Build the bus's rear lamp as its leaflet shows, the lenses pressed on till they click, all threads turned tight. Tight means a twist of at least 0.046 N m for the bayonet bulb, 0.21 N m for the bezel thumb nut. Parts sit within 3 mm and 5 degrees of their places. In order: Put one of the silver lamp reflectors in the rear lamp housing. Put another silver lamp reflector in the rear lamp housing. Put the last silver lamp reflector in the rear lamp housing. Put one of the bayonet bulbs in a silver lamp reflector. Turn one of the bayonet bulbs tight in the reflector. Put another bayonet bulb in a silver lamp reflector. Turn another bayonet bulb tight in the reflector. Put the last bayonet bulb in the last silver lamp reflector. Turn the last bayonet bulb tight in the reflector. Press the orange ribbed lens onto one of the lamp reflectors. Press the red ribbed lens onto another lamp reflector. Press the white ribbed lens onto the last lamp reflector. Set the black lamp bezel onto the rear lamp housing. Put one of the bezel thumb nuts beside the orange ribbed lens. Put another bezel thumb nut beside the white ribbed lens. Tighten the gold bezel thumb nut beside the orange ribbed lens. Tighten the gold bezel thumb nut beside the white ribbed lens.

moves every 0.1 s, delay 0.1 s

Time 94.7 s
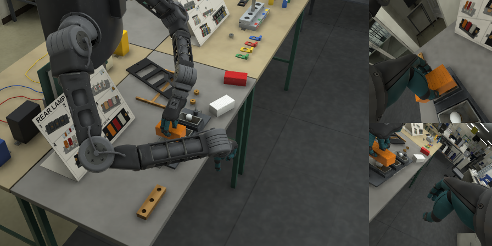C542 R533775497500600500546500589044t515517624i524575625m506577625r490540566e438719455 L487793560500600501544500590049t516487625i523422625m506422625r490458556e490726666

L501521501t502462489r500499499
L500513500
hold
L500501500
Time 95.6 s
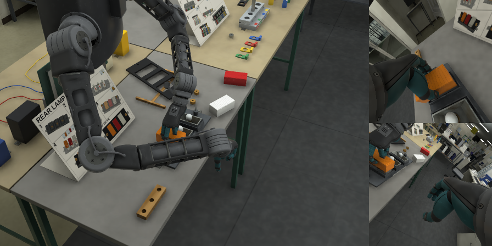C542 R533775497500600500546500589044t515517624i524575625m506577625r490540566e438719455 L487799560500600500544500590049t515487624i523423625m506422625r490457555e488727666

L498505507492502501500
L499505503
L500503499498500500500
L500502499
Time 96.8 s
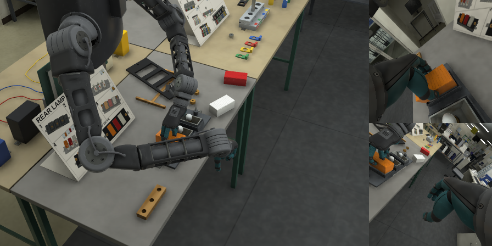C542 R533775498500600500546500589044t515517624i524575625m506577625r490540566e438719455 L486803560498600492545508589049t515487624i523423625m506422625r490457555e486728667

L499503500
L499502501
L499501502
L499500503
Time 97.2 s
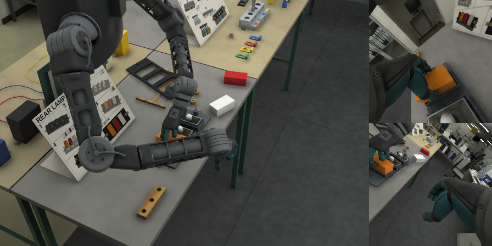C542 R533775497500600500546500589044t515517624i524575625m506577625r490540566e438719455 L486804560498600492545508589049t515487624i523423625m506422625r490457555e486728667

L500501501502500500500
L500503499504500500500
L501504497506500500500
L500504497506500500500
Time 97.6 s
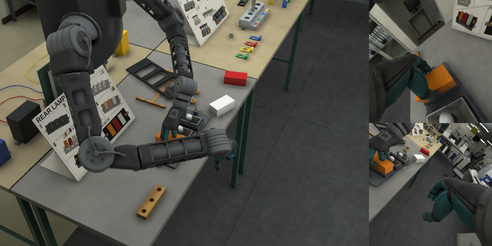C542 R533775497500600500546500589044t515517624i524575625m506577625r490540566e438719455 L486805560498600496545505589049t515487624i523422625m506422625r490457555e487729665

L501503498504500500500
hold
hold
hold
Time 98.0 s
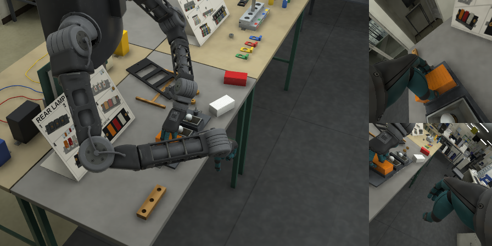C542 R533775498500600500546500589044t515517624i524575625m506577625r490540566e438719455 L486806560498600500545501589049t515487624i523423625m506422625r490457555e488729663

hold
L500505500
L500508500
L500511500
L500513501
L500513501
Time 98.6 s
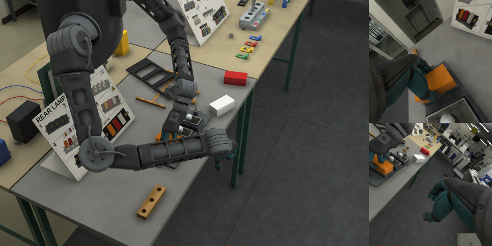C542 R533775498500600500546500589044t515517624i524575625m506577625r490540566e438719455 L486806560498600500545501589049t516488624i524424625m506424624r490457555e487730662

hold
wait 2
L501507502
L501502502
L501499501
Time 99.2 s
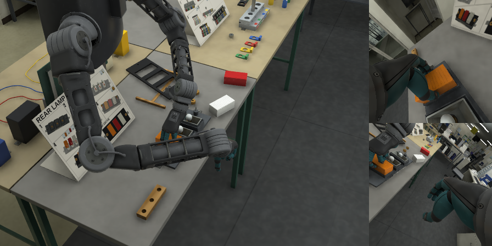C542 R532775497500600500547500589044t515517624i524575625m506577625r490540566e438719455 L486806560498600501545500589050t516488624i524424625m506424625r490457555e488730662

L501496501500500500500
L501495501
hold
hold
Lt502471494i499516497m500515496
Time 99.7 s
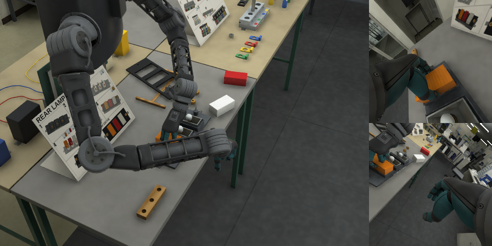C542 R532775497500600500547500589044t515517624i524575625m506577625r490540566e438719455 L486806560498600501545500589050t515487624i523423625m506423625r490457555e488729663

L501495500t501490499i500505499m500505499
Lt500501500i500499500m500499500
L501493500t500503500i500497500m500497500
L501484500t500505500i500495500m500496500
L502475502500499500500t500515499i500483499m500484499r500502505
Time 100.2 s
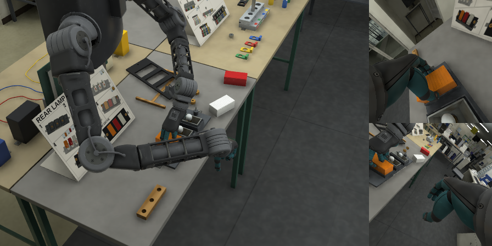C542 R533775498500600500546500589044t515517624i524575625m506577625r490540566e438719455 L486803560498600501545500589056t515491624i524419625m506419626r490457555e488728664

L506470509500491500500t500514500i500483500m500483500r500501505e503488519
L511472518500483500500t500509500i500489500m500488500r500501505
L520482531500476500500t500502500i500498500m500497500r500501506
L525493539500472500500t500499500
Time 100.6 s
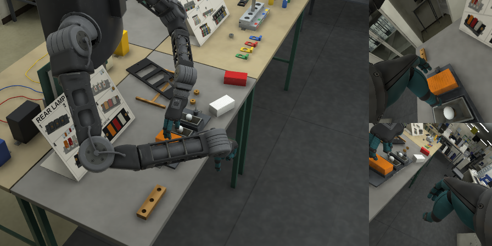C542 R533775498500600500546500589044t515517624i524575625m506577625r490540566e438719455 L491792567498600500526500597085t515504624i524404625m506404626r490459562e487723674

L528501542500470500500t500499500r500501504
L527503541500470500500
L526504538500470500500
L524504536500470500500r500500501
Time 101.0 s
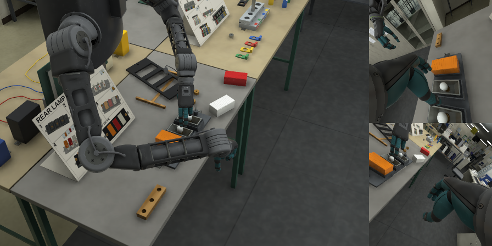C542 R533775498500600500546500589044t515517624i524575625m506577625r490540566e438719455 L502792583498600499484500599083t515503624i524404625m506404625r490460565e477717689

L523504535500470500500
L523504534500470500500
L523504533500470500500
L522504533501470500500
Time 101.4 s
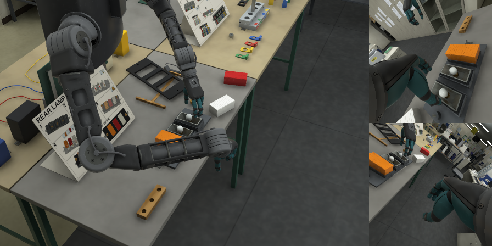C542 R533775498500600500546500589044t515517624i524575625m506577625r490540566e438719455 L511794597498600498445500584083t515503624i524404625m506404625r490460566e467714697

L521503533501469499500
L521503532501469499500
L521504532500470500500
L521504531500470500500
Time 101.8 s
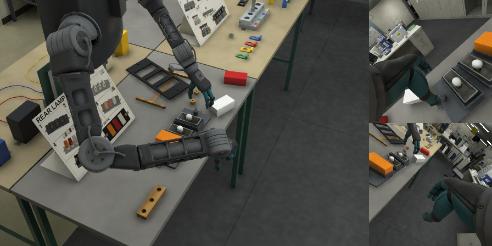C542 R532775497500600500546500589044t515517624i524575625m506577625r490540566e438719455 L519795611499600498415500553083t515503624i524404625m506404625r490460566e457715699

L521504531501470500500
L520503531501469500500e487510495
L520503531501470500500
L521503531501470500500
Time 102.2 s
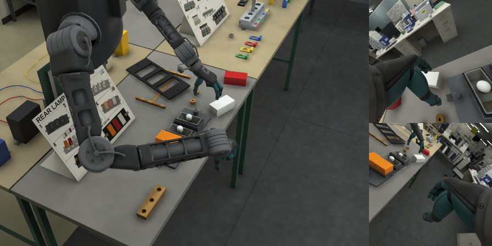C542 R533775497500600500547500589044t515517624i524575625m506577625r490540566e438719455 L528796624500600498401500514083t515503624i524404625m506404625r490460566e452719697

L520504531501470500500
L520503531501470500500
L521503532501470500500
L522503532501470500500e501515484
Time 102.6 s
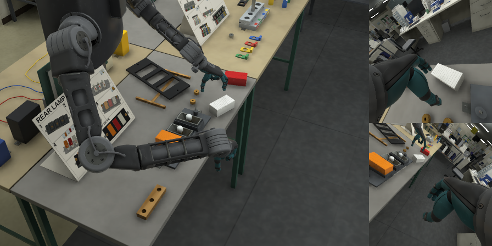C542 R533775498500600500547500589044t515517624i524575625m506577625r490540566e438719455 L536797637500600499404499471083t515503624i524404625m506404625r490460566e449725692

L523504532501470500500e505515483
L523503533501470500500
L523504534501470500500
L524503536501471500500
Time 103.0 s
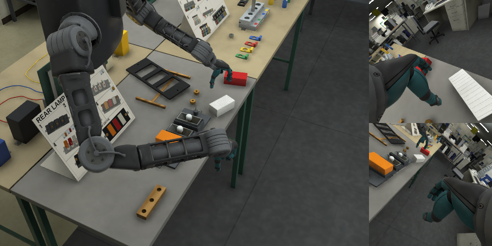C542 R533775498500600500546500589044t515517624i524575625m506577625r490540566e438719455 L545799651500600499425500434083t515503624i524404625m506404625r490460566e452731684

L526504538501471500500
L527504540501471500500e524508480
L528504541501471501500e529505481
L528503541501473500500
